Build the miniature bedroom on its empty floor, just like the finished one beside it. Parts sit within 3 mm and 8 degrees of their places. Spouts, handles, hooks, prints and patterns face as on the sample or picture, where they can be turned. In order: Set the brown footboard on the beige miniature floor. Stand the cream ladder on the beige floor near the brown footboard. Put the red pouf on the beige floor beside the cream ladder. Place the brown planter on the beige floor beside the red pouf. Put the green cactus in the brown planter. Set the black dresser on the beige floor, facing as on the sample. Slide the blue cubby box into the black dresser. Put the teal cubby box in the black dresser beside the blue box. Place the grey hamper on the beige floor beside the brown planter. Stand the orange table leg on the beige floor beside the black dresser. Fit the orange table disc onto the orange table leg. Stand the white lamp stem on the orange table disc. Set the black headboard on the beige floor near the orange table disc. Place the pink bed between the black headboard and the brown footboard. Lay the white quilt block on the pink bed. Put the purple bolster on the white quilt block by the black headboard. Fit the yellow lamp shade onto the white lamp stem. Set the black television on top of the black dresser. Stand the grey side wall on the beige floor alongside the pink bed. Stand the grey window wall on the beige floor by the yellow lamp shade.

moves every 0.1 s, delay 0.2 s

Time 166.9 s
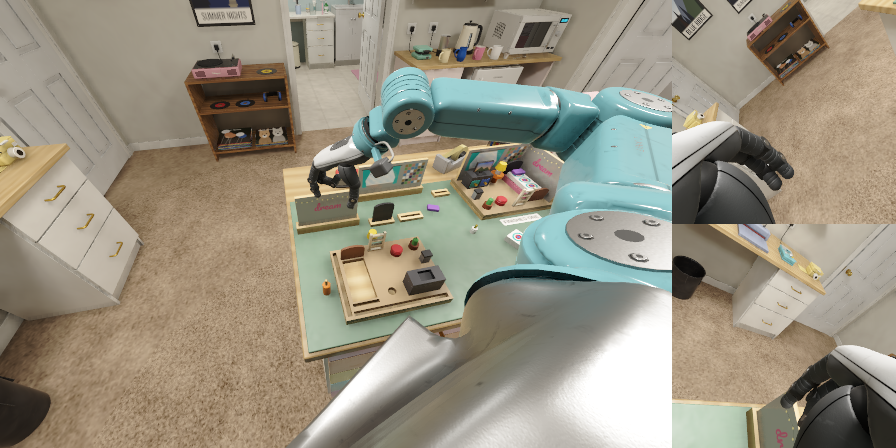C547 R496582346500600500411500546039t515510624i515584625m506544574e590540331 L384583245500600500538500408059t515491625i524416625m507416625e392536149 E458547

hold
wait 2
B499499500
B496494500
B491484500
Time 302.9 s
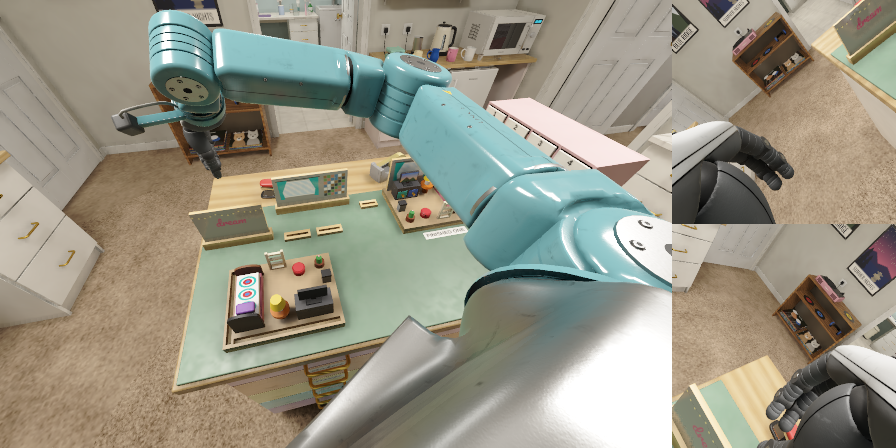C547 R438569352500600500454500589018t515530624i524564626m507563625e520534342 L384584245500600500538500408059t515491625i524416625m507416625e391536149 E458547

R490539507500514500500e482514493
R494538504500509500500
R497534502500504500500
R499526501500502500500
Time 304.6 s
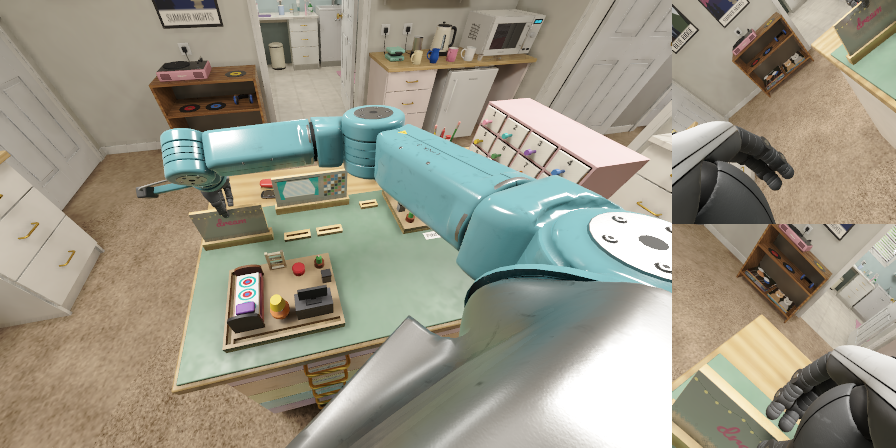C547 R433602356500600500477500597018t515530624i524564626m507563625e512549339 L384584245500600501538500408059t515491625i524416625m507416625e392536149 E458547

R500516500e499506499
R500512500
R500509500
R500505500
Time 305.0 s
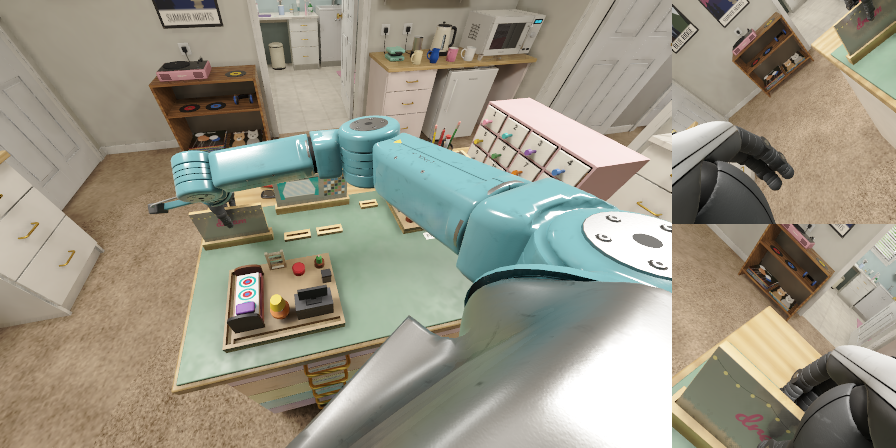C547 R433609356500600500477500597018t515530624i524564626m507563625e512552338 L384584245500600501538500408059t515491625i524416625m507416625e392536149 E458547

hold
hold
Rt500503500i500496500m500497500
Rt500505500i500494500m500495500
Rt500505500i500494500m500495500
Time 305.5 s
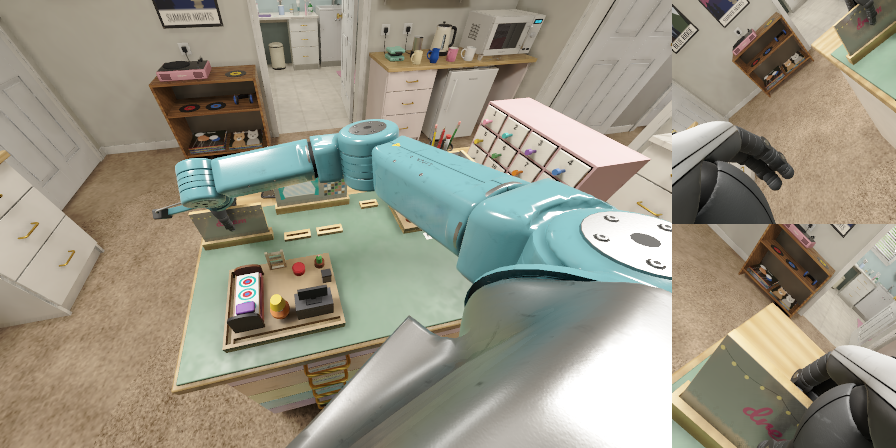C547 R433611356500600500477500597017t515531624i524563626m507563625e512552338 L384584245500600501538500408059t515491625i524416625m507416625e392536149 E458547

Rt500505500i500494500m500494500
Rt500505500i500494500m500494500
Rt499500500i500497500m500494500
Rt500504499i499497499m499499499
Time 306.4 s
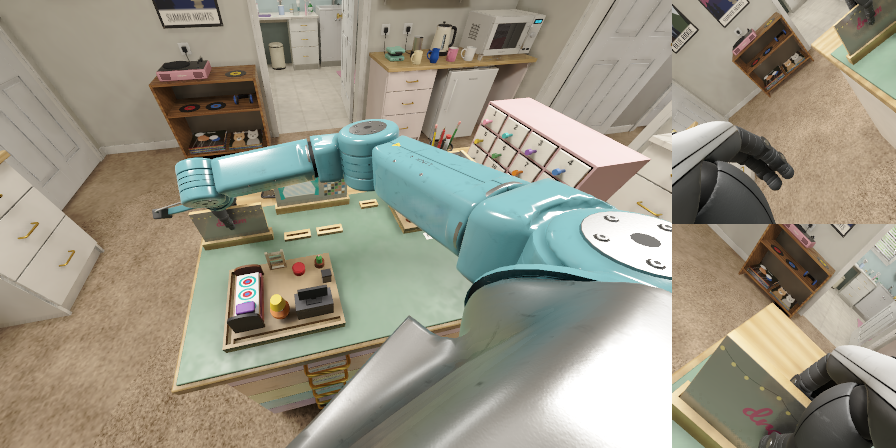C547 R433611356500600500477500597004t515537624i524556625m506556625e512552338 L384584245500600501538500408059t515491625i524416625m507416625e392536149 E458547

R500488500
R500480500
R499475498500498500500
R494477492500493500500
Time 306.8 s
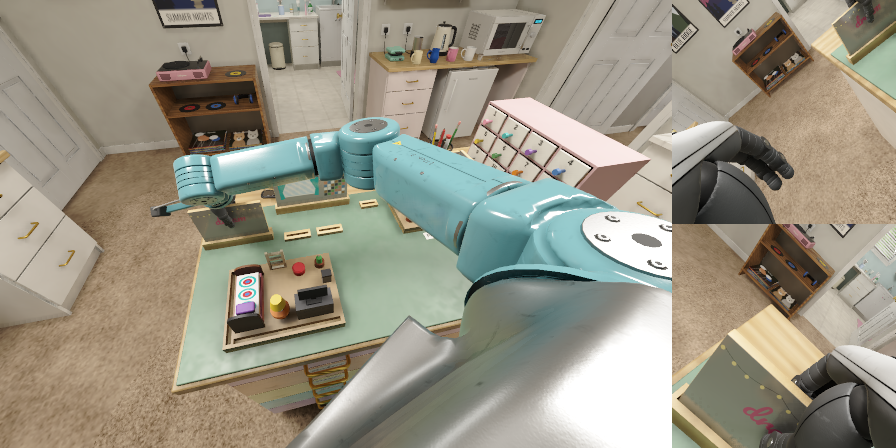C547 R433608356499600500477500597004t515536624i524556626m507556625e512550338 L384584245500600501538500408059t515491625i524416625m507416625e392536149 E458547

R490482485500488500500
R487488480500484499500
R486492479500482500500
R486495478500481500500e499494500
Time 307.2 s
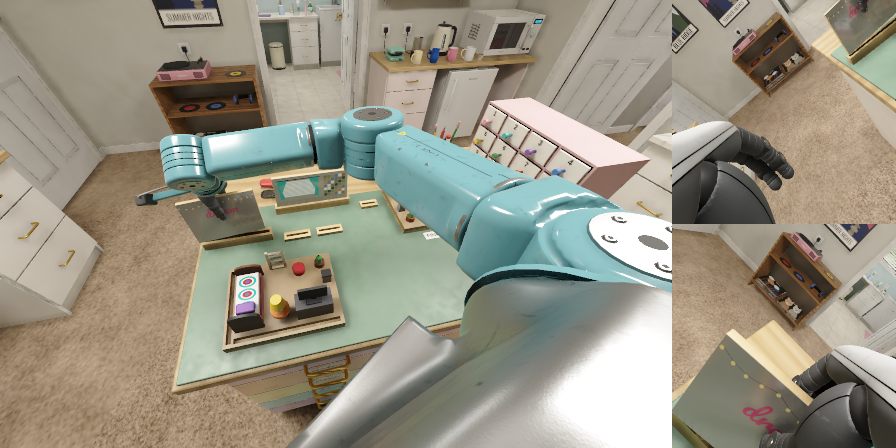C547 R430599351500600500465500594004t515536624i524556626m507556625e512547339 L384584245500600501538500408059t515491625i524416625m507416625e392536149 E458547

R488497478500482500500
R489497478500482500500
R491498478500481500500
R494498479499481500500
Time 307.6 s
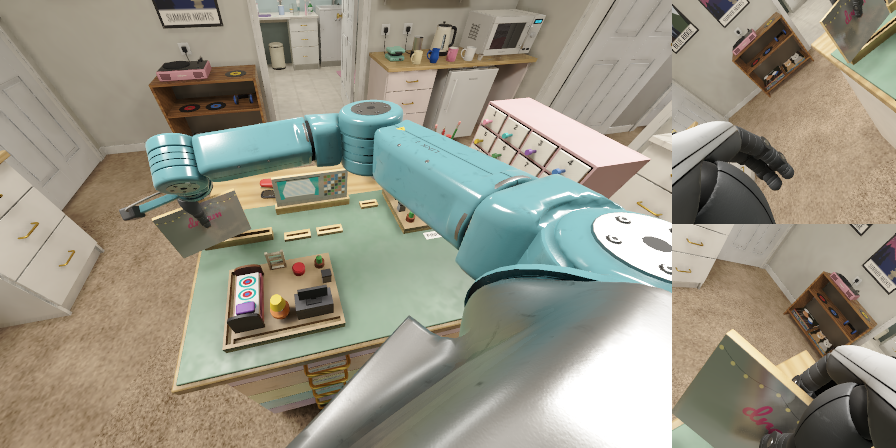C547 R425597342500600500441500581004t515536624i524556626m507556625e511546339 L384584245500600501538500408059t515491625i524416625m507416625e392536149 E458547

R496499480499482500500
R498499480500482500500
R501500480500481500500
R504500481500481500500e509498504
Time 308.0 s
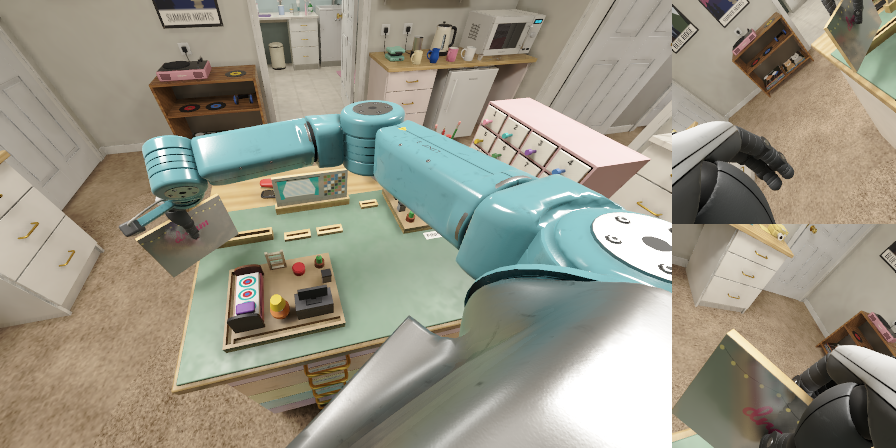C547 R422596332500600500419500559004t515536624i524556626m507556625e513546339 L384584245500600501538500408059t515491625i524416625m507416625e392536149 E458547

R507500481500482500500e509497504
R509500482499482500500e512499505
R511500482499481500500e513500505
R514501483500481500500e514500505
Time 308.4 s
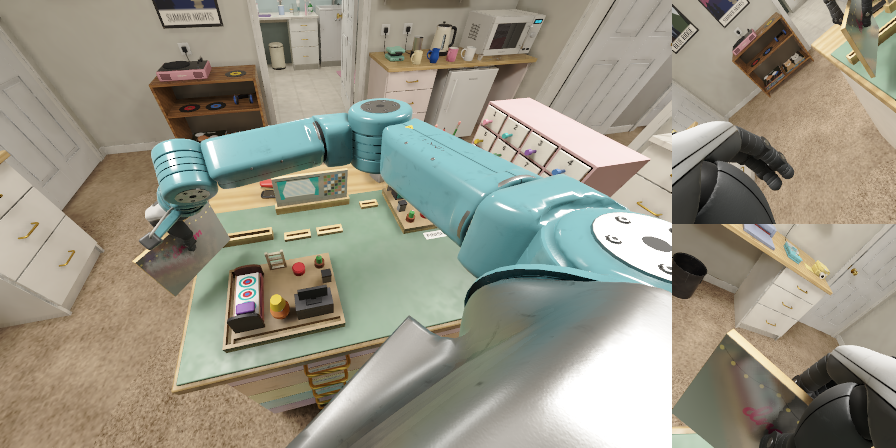C547 R424597324500600500407500538004t515536624i524556626m507556625e517546341 L384584245500600501538500408059t515491625i524416625m507416625e392536149 E458547

R516501482500482500500
R517502482500482500500
R518503484499482500500
R519504485499483499500
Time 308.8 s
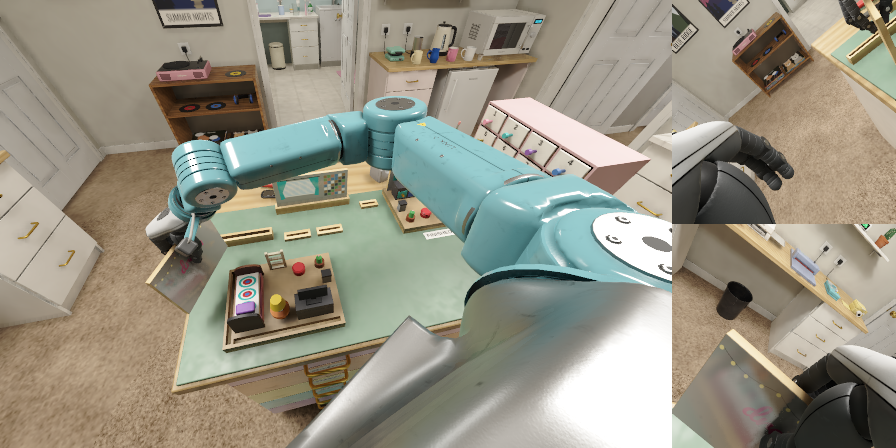C547 R431597317500600500401500511004t515536624i524556626m507556625e523546343 L384584245500600501538500408059t515491625i524416625m507416625e392536149 E458547

R518504486500484499500
R515505489500487500500
R512507491500490500500
R508509494500493500500
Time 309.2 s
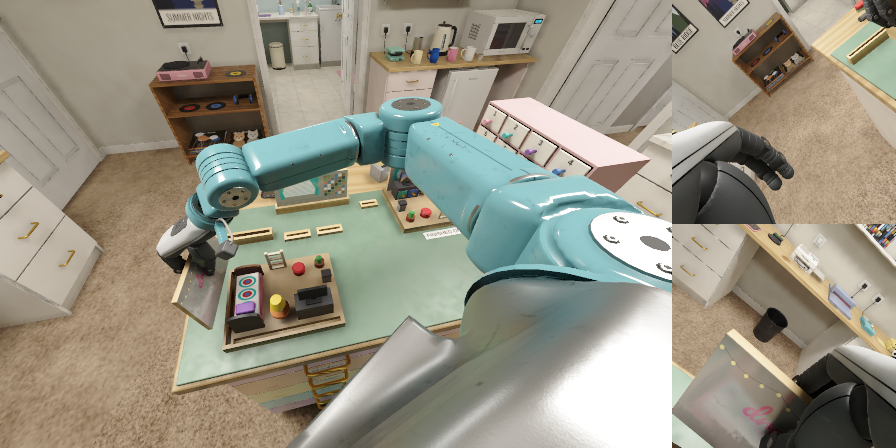C547 R438599310500600500401500486004t515536624i524556626m507556625e529547344 L384584245500600501538500408059t515491625i524416625m507416625e392536149 E458547

R504510497
R502507499499499499500
hold
R499499500500500500500
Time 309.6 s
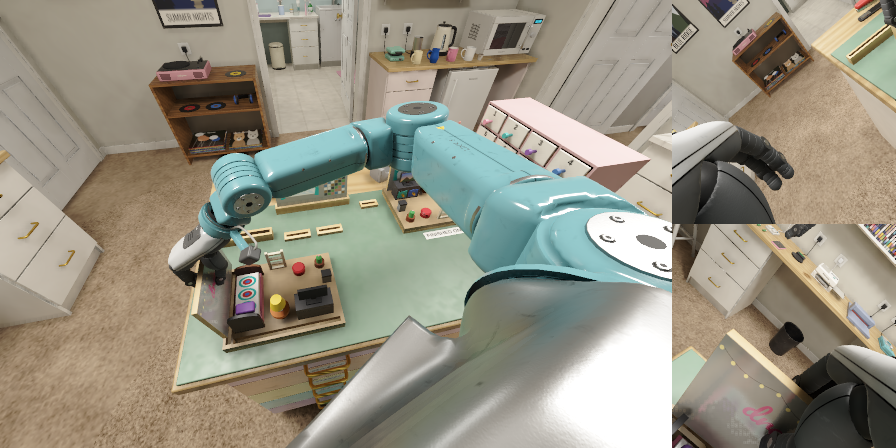C547 R441603308500600500403500478004t515536624i524556626m507556625e531549344 L384584245500600501538500408059t515491625i524416625m507416625e392536149 E458547

hold
R500500500
R501501500499500501500
R503502500498500502500
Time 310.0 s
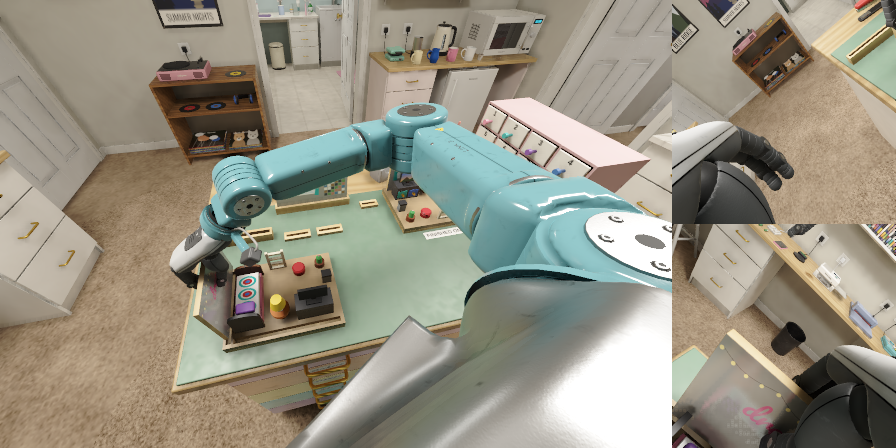C547 R441603308500600500403500477004t515536624i524556626m507556625e530549344 L384584245500600501538500408059t515491625i524416625m507416625e392536149 E458547

R503502499498501503500
R503502499498501503500
R502502499
R502502500499500501500
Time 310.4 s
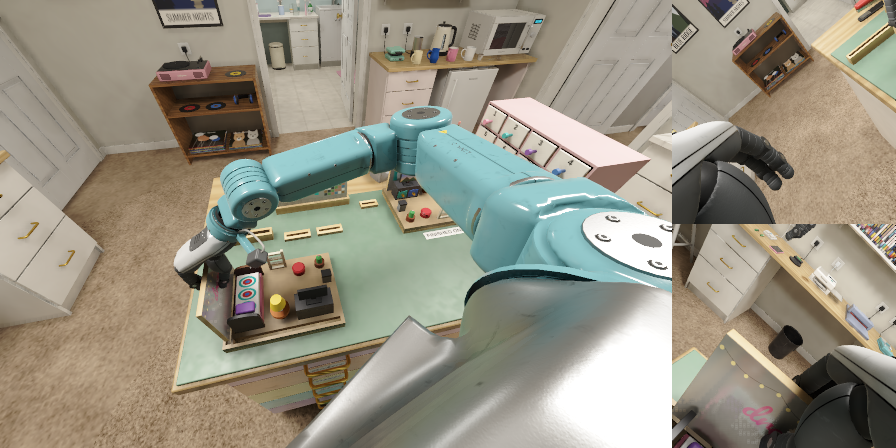C547 R442604308496600497402495478004t515536624i524556626m507556625e533550345 L384584245500600501538500408059t515491625i524416625m507416625e392536149 E458547

hold
hold
hold
hold
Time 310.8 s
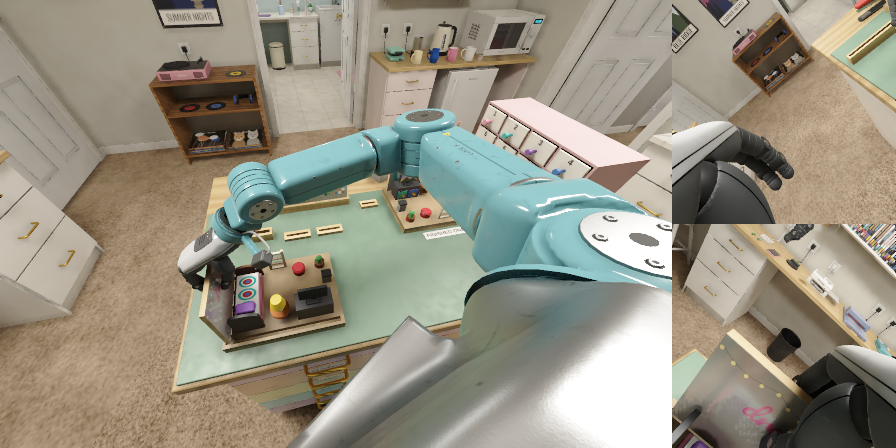C547 R443604308496600496402495478004t515536624i524556626m507556625e534551345 L384584245500600501538500408059t515491625i524416625m507416625e392536149 E458547

R500501499
hold
R500502500
R500502500500500501500
R500502500e500498500
R500502500
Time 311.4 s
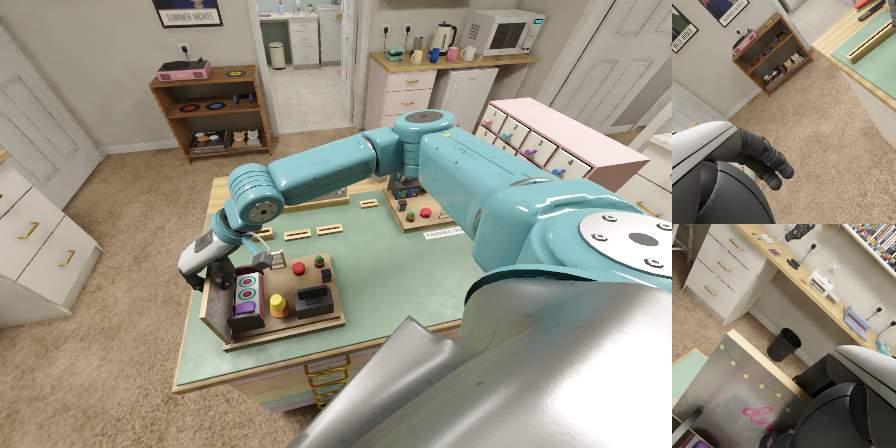C547 R443605308495600496403494478004t515536624i524556626m507556625e535552345 L384584245500600501538500408059t515491625i524416625m507416625e392536149 E458547

hold
R500502500
R500502500
R500502500
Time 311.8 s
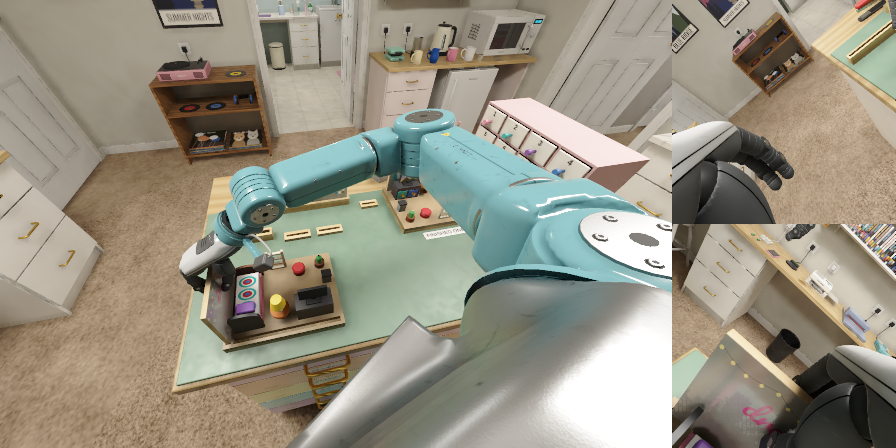C547 R443606308495600496403494478004t515536624i524556626m507556625e534551345 L384584245500600501538500408059t515491625i524416625m507416625e392536149 E458547

hold
hold
R500498500
R500496500
R500493500
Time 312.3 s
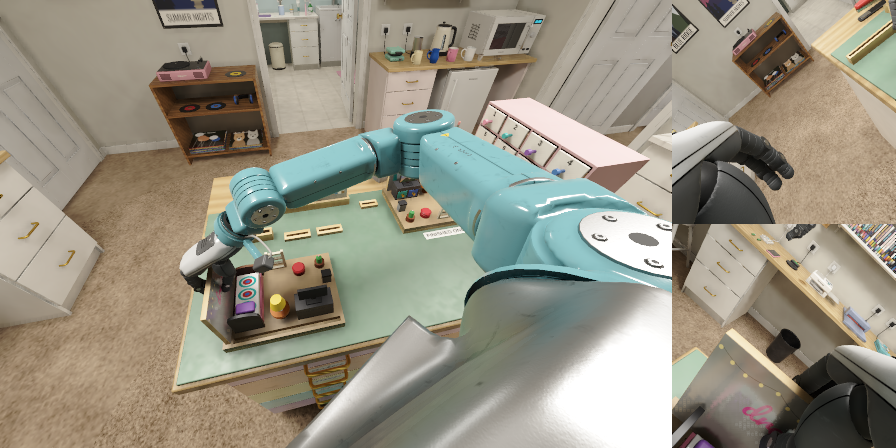C547 R443606308495600496403494478004t515536624i524556626m507556625e534551345 L384584245500600501538500408059t515491625i524416625m507416625e392536149 E458547

R500493500
R500495500
hold
hold
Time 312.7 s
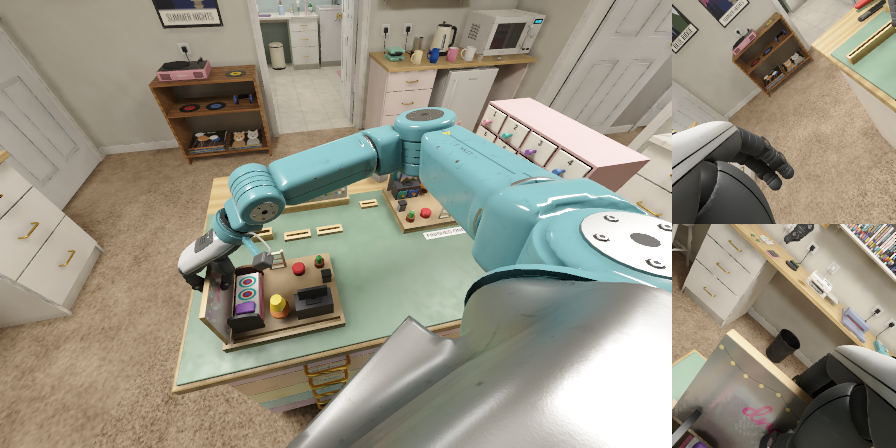C547 R443604308495600496403494478004t515536624i524556626m507556625e534550345 L384584245500600501538500408059t515491625i524416625m507416625e392536149 E458547

hold
R500501500
R500503500
R500503500
R500502500
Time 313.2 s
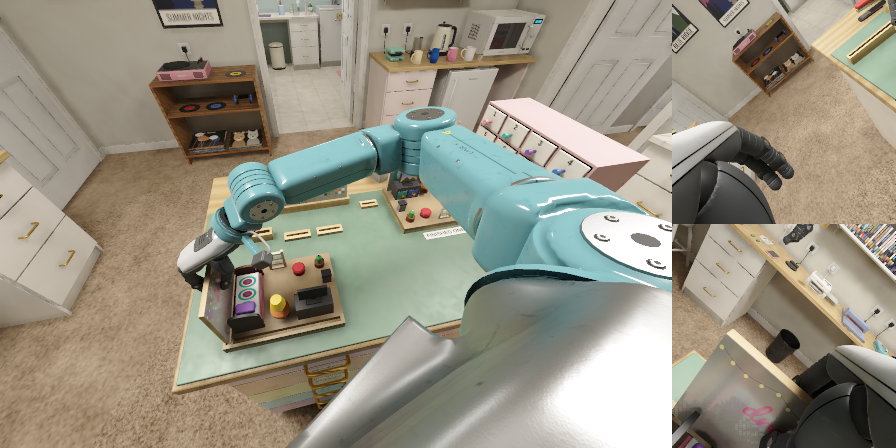C547 R443604308495600496403494478004t515536624i524556626m507556625e535551345 L384584245500600501538500408059t515491625i524416625m507416625e392536149 E458547

R500502500
R500502500
R500502500
R500502500
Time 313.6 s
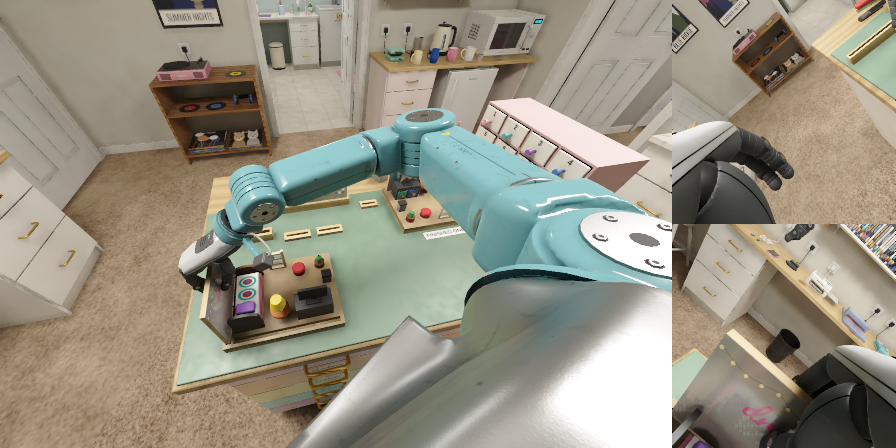C547 R443605308495600496403494479004t515536624i524556626m507556625e534551345 L384584245500600501538500408059t515491625i524416625m507416625e392536149 E458547

R500502500
R500502500
hold
hold
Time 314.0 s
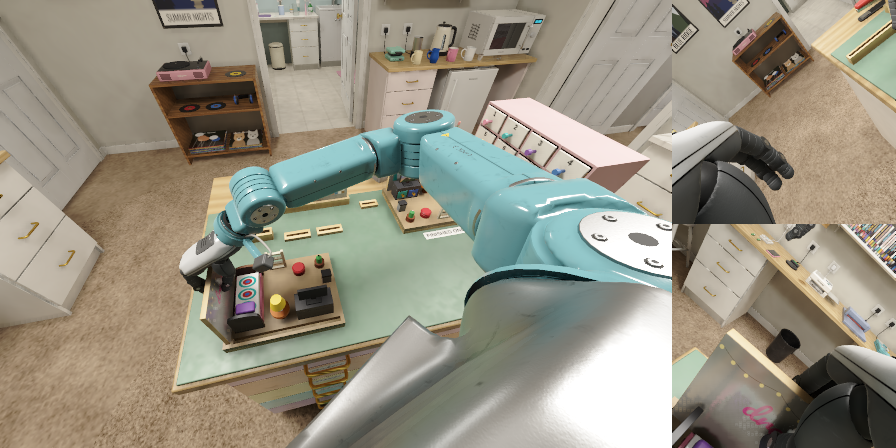C547 R442606308495600496403494478004t515536624i524556626m507556625e534552345 L384584245500600501538500408059t515491625i524416625m507416625e392536149 E458547

R500499500
R500496500
R500494500
R500493500
hold
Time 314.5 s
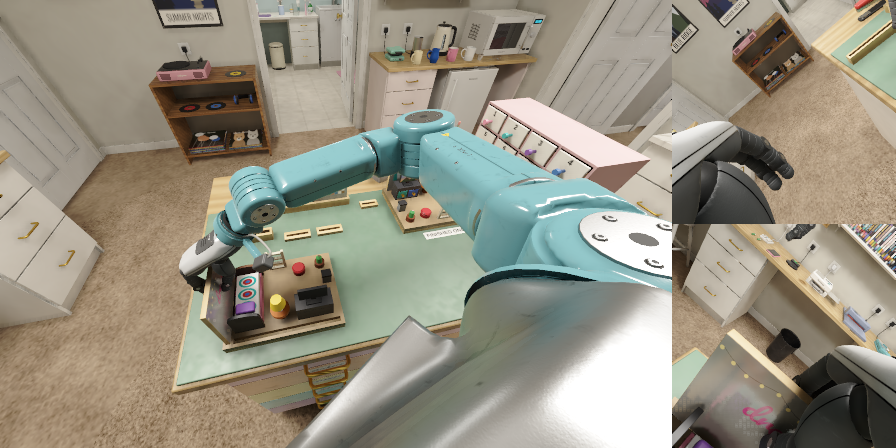C547 R443605308495600496403494478004t515536624i524556626m507556625e534551345 L384584245500600500538500408059t515491625i524416625m507416625e392536149 E458547

R500498500
hold
hold
R500501500
R500502500
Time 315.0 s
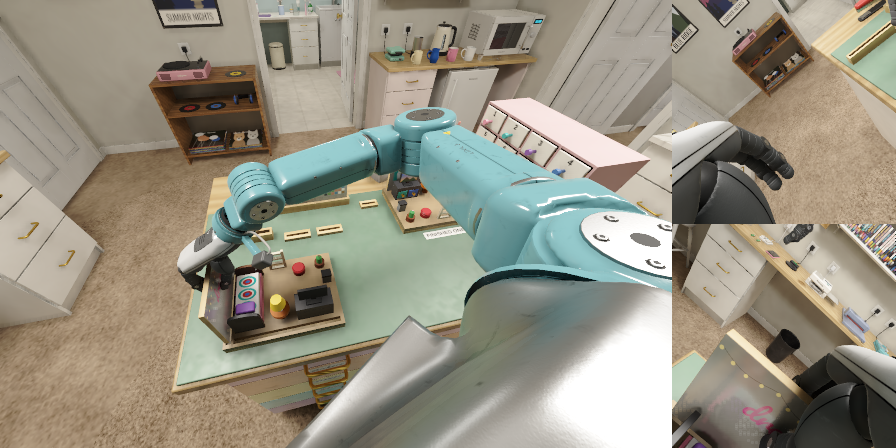C547 R443604308495600496403494478004t515536624i524556626m507556625e535551345 L384584245500600501538500408059t515491625i524416625m507416625e392536149 E458547

R500503500
R500502500
R500502500500500499500
R500502500
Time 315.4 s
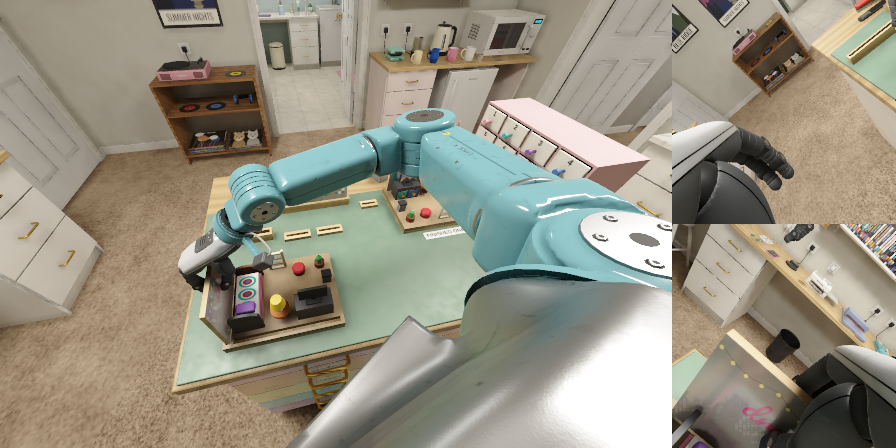C547 R443605308495600496403494478004t515536624i524556626m507556625e535551345 L384584245500600501538500408059t515491625i524416625m507416625e392536149 E458547

R500502500
R500502500
R500502500
R500502500
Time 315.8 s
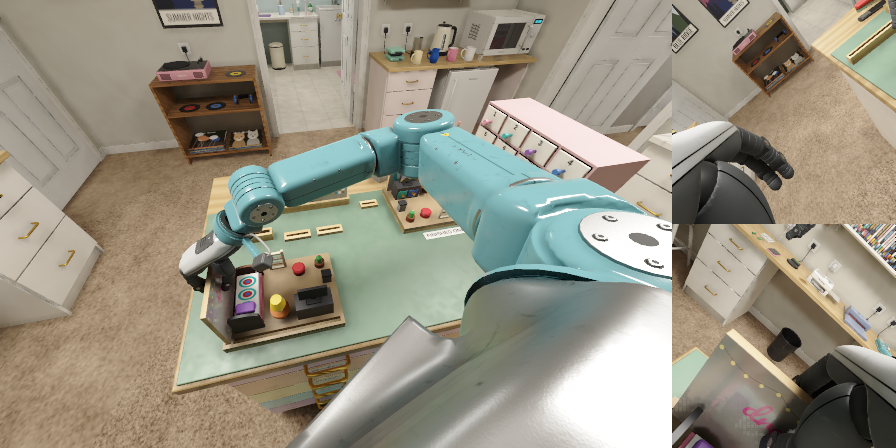C547 R443606308496600496402495479004t515536624i524556626m507556625e534551345 L384584245500600501538500408059t515491625i524416625m507416625e392536149 E458547

R500502500t500511497
hold
hold
hold
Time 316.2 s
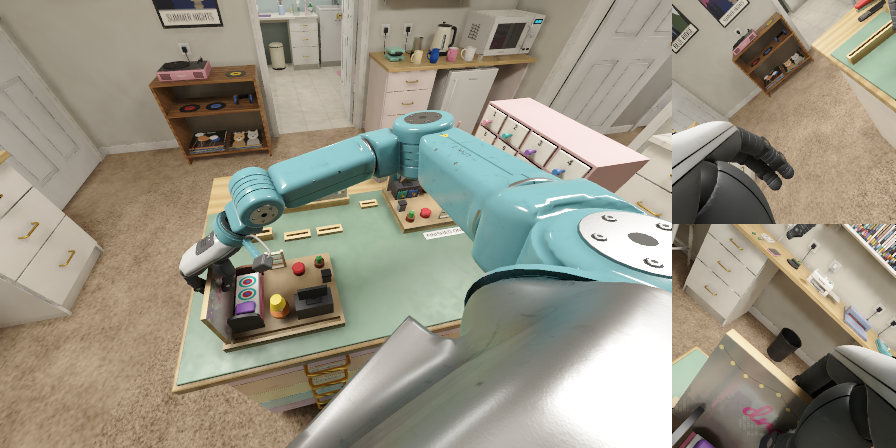C547 R443606308496600496402495478004t515536624i524555626m507556625e534552345 L384584245500600501538500408059t515491625i524416625m507416625e392536149 E458547

R500502500
R500504500
R500505500
R500506501
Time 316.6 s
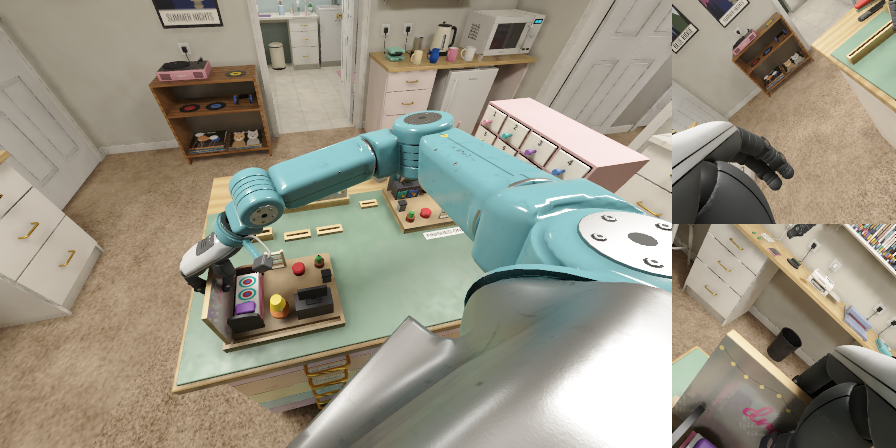C547 R443607308496600496402495478004t515536625i524555626m507556625e534552345 L384584245500600501538500408059t515491625i524416625m507416625e392536149 E458547

R500506501
R500506501
R500505501
hold
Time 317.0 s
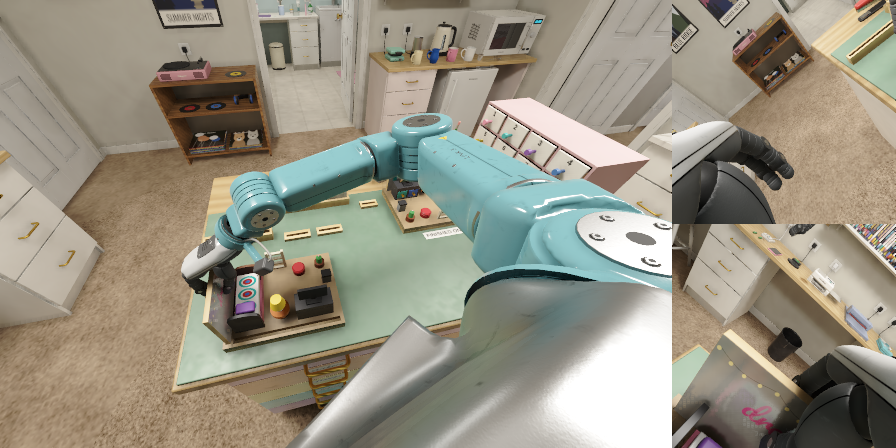C547 R442608308495600496402495478004t515536625i524555626m507556625e534553344 L384584245500600501538500408059t515491625i524416625m507416625e392536149 E458547

R501502501
R501500501
R500500500
hold
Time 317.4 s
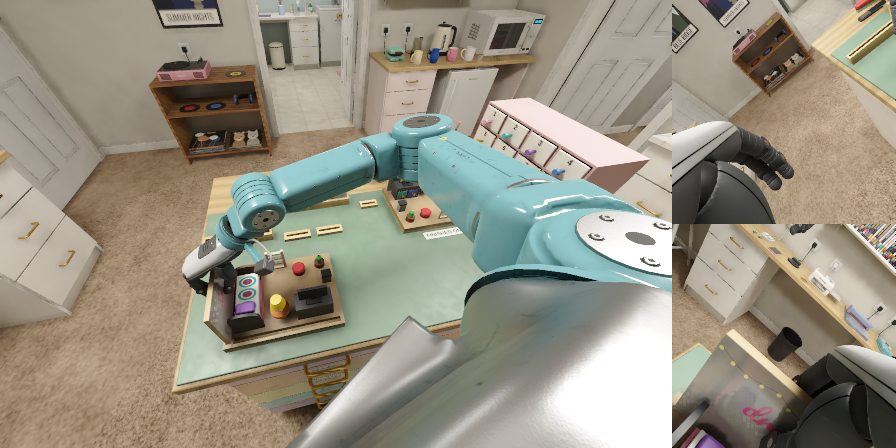C547 R443608308496600496402495479004t515536625i524555626m507556625e534553344 L384584245500600501538500408059t515491625i524416625m507416625e392536149 E458547

hold
Rt501506498i500496498m499497499
Rt501500500i500499500m500499500
Rt500499500i500501500m500501500
Rt500498500i499502500m500502500
Rt500498500i499502500m500503500
Rt500497500i500503500m500503500
Rt500495500i500508500m500506500
Rt500496500i500506500
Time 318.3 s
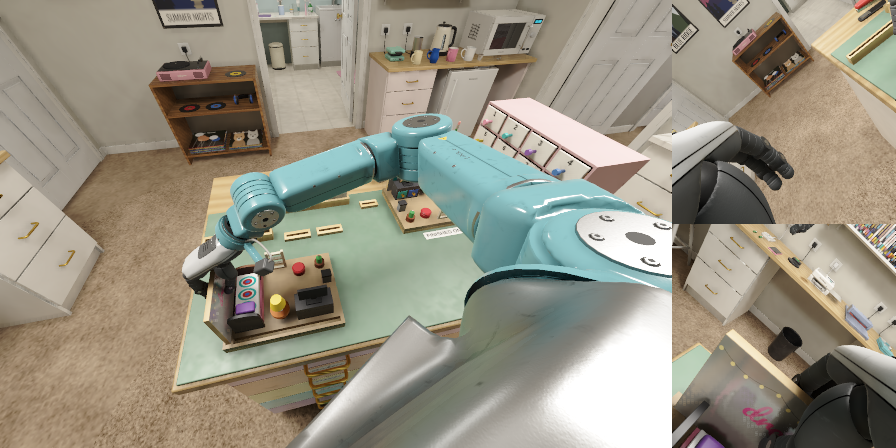C547 R443609308496600496402495478010t515533625i523558626m507559626e534553344 L384584245500600501538500408059t515491625i524416625m507416625e392536149 E458547

Rt500498500
hold
hold
hold
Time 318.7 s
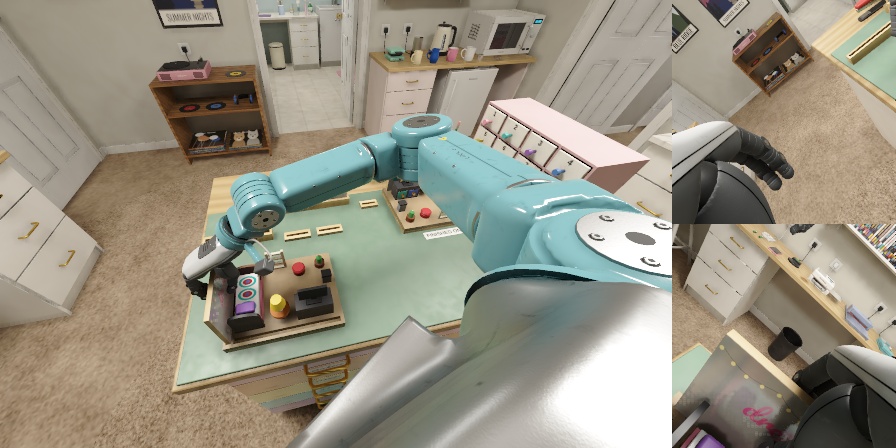C547 R443609308496600496402495478019t515529625i523564626m507564626e534553344 L384584245500600501538500408059t515491625i524416625m507416625e392536149 E458547

R500497500i501500500
R500491500
R500483500
R500475501
R501468502500501500500e503481503
R503463506500503500500e505478503
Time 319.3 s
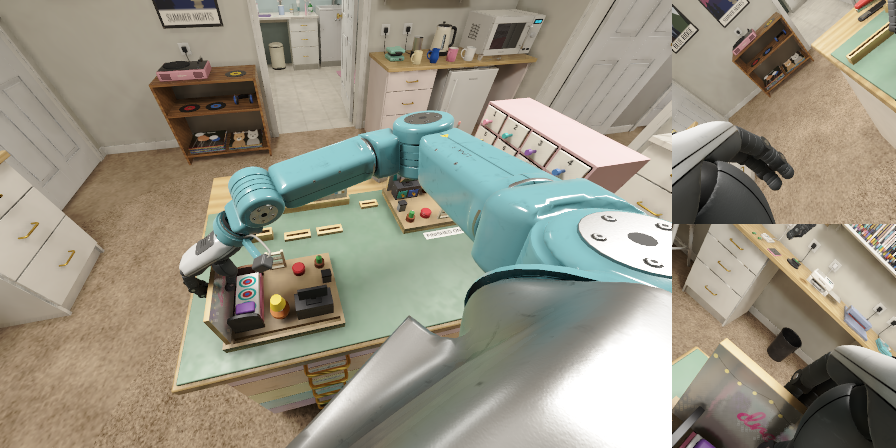C547 R443602308495600496402495478019t515529625i524564626m507564626e534550345 L384584245500600501538500408059t515491625i524416625m507416625e392536149 E458547

R507468514500508500500e512481503
R512480526500514499500
R515490533500518499500
R516495535500519499500
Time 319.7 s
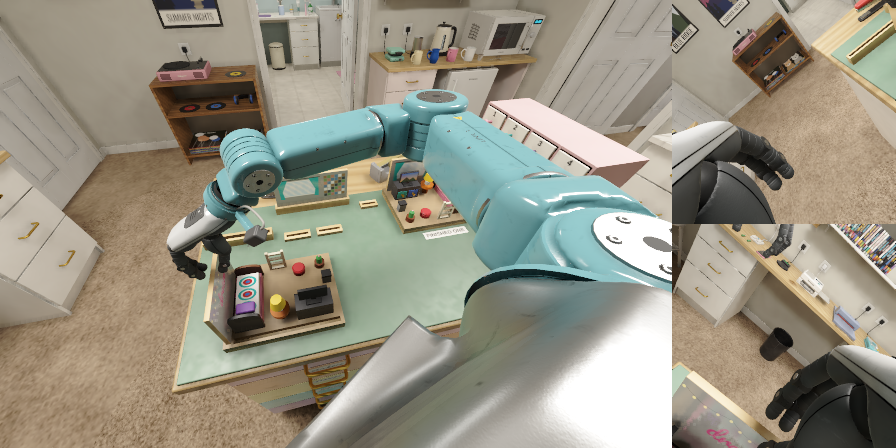C547 R445589314495600497401495490019t515529625i524564626m507564626e539542346 L384584245500600501538500408059t515491625i524416625m507416625e392536149 E458547

R516497535500519500500
R517498535500519499500
R517499535500519499500
R516500535501519499500
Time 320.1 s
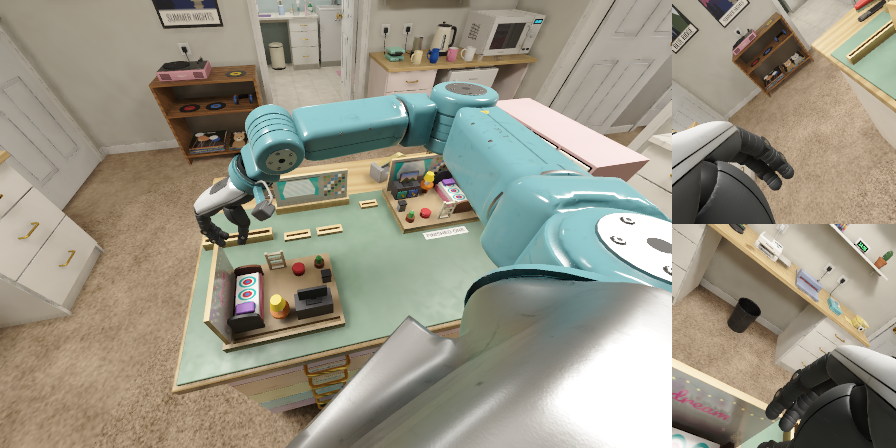C547 R451588327495600497401496515019t515529625i524564626m507564626e549542346 L384584245501600501538500408059t515491625i524416625m507416625e392536149 E458547

R516500535501519499500
R516500535500519499500e512496498
R516500535500520499500e512495499
R516500535500520499500
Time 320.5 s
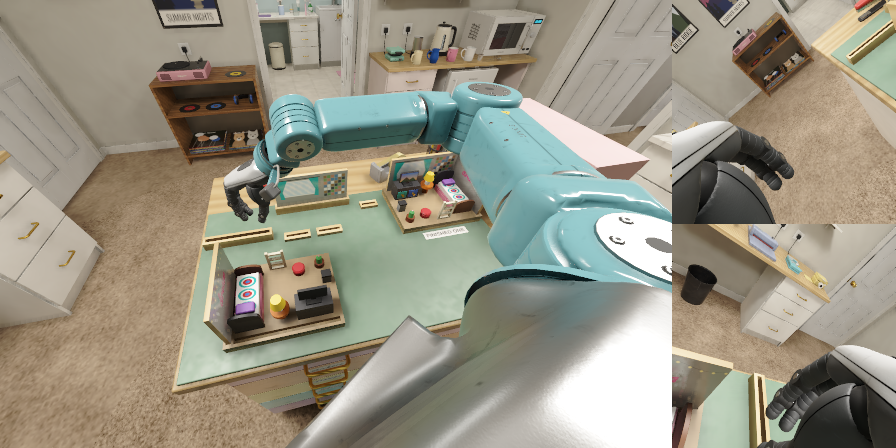C547 R458588343496600499409497542019t515529625i524564626m507564626e555541346 L384584245500600501538500408059t515491625i524416625m507416625e392536149 E458547

R516501535500519499500
R516500536500519499500
R516501535500519499500
R516501534500519499500
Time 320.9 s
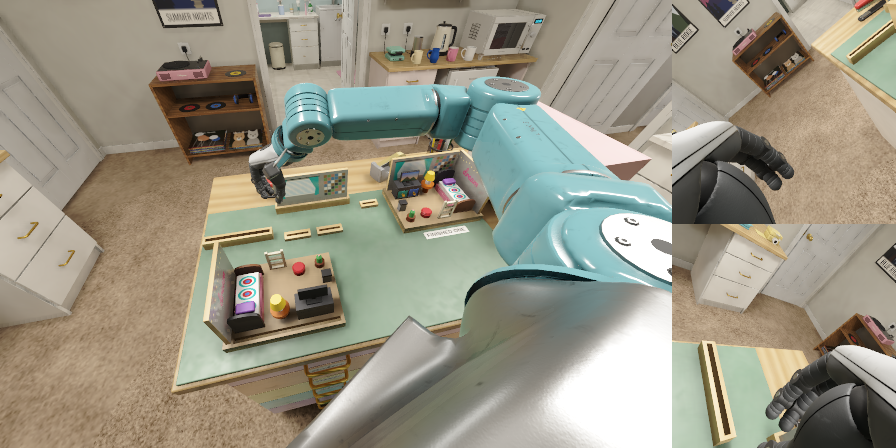C547 R466587360497600499428498569019t515529625i524564626m507564626e559540345 L384583245500600501538500408059t515491625i524416625m507416625e392536149 E458547

R516502535500519499500
R516503535500519499500
R516503534500518499500
R515504532500518499500e495498501
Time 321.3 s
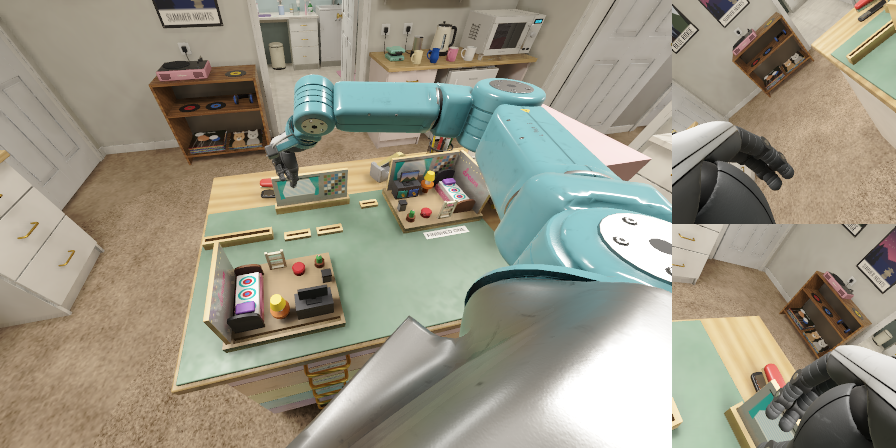C547 R473588375498600499450500587019t515529625i524564626m507564626e560541345 L384583245500600501538500408059t515491625i524416625m507416625e392536149 E458547

R513505528500516499500e494498501
R511506524501513499500e494500501
R508508518501510500500
R505510512500506500500
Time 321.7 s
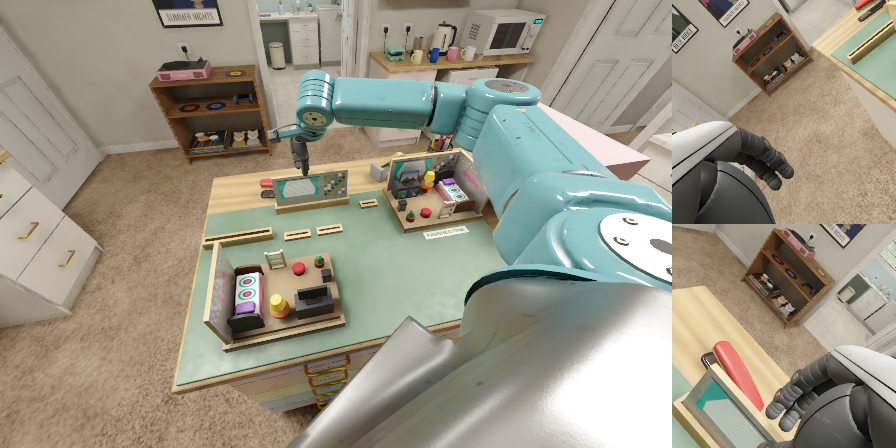C547 R478590386500600499470501595019t515529625i524564626m507564626e558541345 L384584245500600501538500408059t515491625i524416625m507416625e392536149 E458547

R502509506500503500500
R501505502
hold
hold
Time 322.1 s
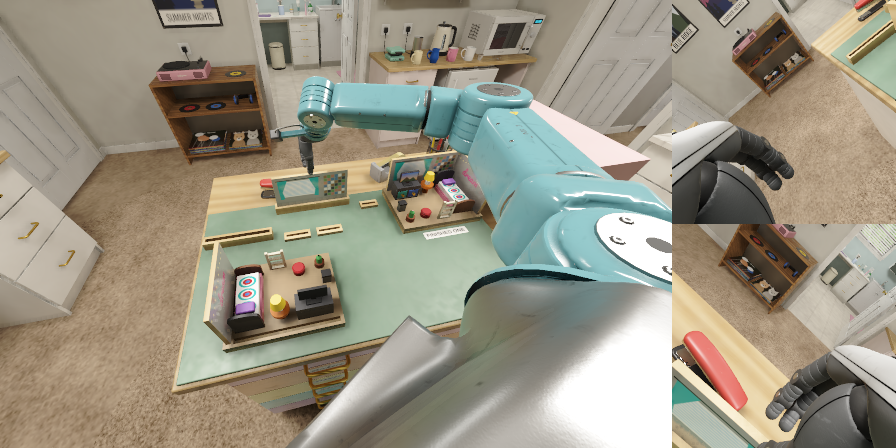C547 R480594391499600499478500597019t515529625i524564626m507564626e557542345 L384584245500600501538500408059t515491625i524416625m507416625e392536149 E458547

hold
R500505500
R500511499
R500516499500500499500
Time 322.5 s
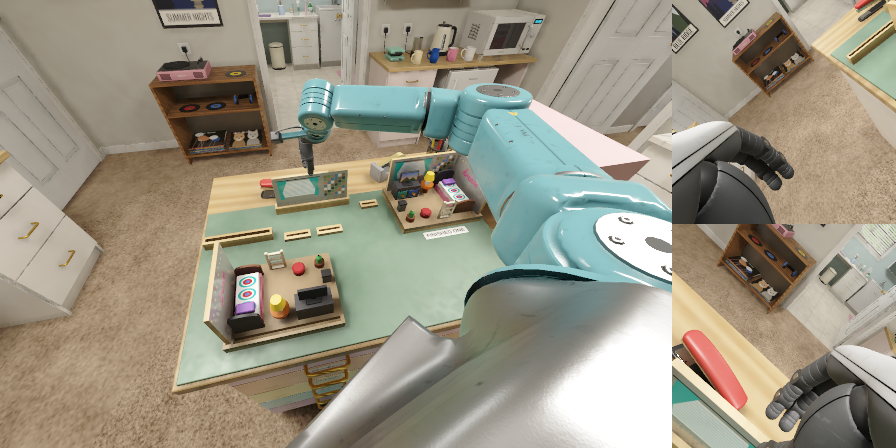C547 R480595391500600500478500597019t515529625i524564626m507564626e557542345 L384584245500600501538500408059t515491625i524416625m507416625e392536149 E458547

R500517500
R500516500
R500514500
R500512500
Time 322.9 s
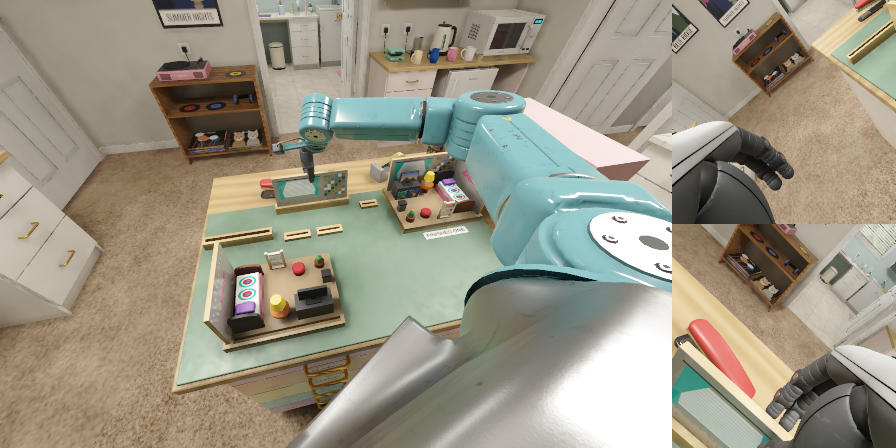C547 R480602390500600500478500597019t515529625i524564626m507564626e556545345 L384584245500600501538500408059t515491625i524416625m507416625e392536149 E458547

R500508500
R500504500
hold
hold
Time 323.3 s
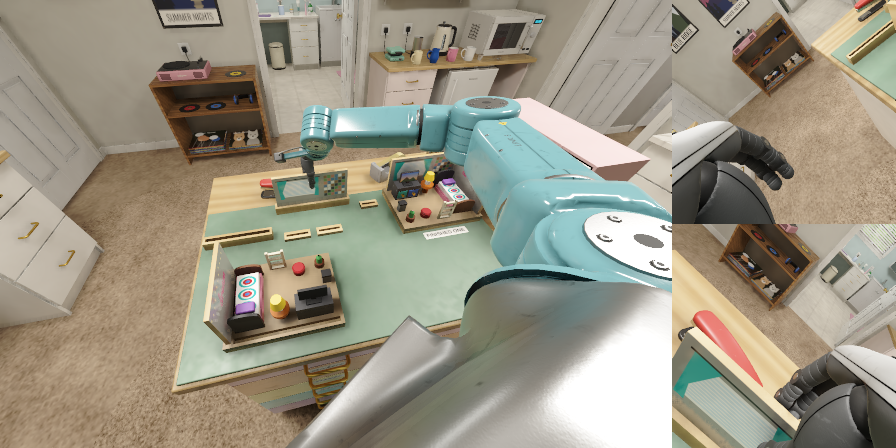C547 R480605390500600500478500597019t515529625i524564626m507564626e556546345 L384584245500600501538500408059t515491625i524416625m507416625e392536149 E458547

hold
Rt500507500i500492500m500494500
hold
Ri499492499m500494500
Rt500506500i499492499m500494500
Rt500501499i499497499m500494499
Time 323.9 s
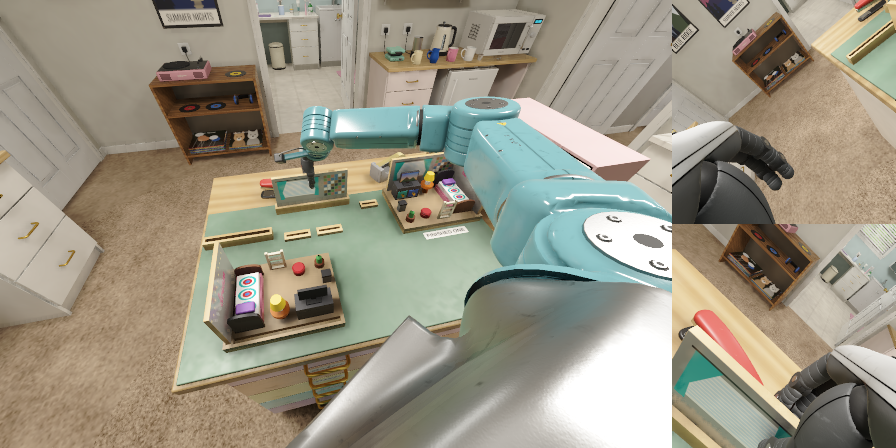C547 R480605390500600500478500597008t515535625i524558626m507559626e556546345 L384584245500600501538500408059t515491625i524416625m507416625e392536149 E458547

Rm500496499
Rt501508497i499496498m499498498
Rt501514496i499494498m499497498
Rt502518495i499493498m499496498
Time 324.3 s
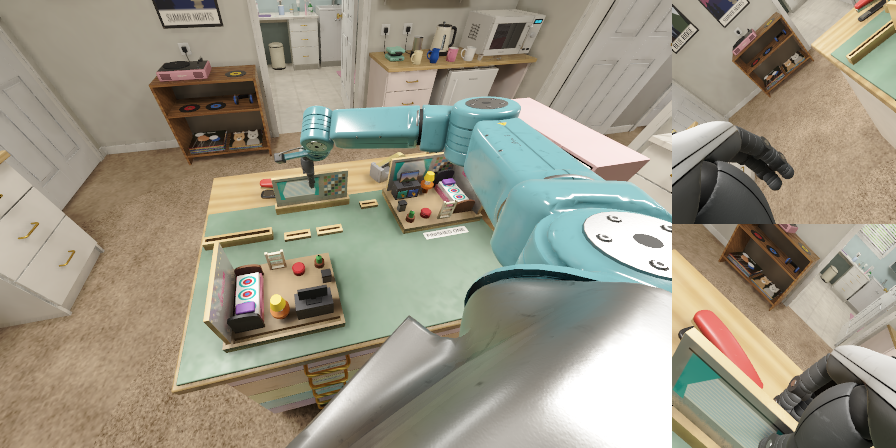C547 R480605390500600500478500597006t515534625i524555626m507555626e556546345 L384584245500600501538500408059t515491625i524416625m507416625e392536149 E458547

Rt501516495
R500497500i498492497m500494497
R500491500i498491497
R500483500
